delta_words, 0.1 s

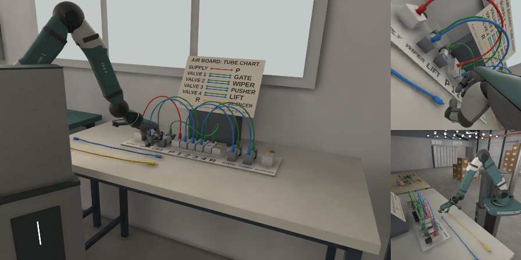R -154 440 1207, 35 93 -7, 63 -18 76, 9, tips 18 30 106, 18 65 108, 6 43 74. Base. Camera 502, 1 29 96, 100 -4 0

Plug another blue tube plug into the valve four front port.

R right 1 down 14 tipnear 8 ccw 8 tipright 2 close 1t500500500i500499500m500500500 B500500500
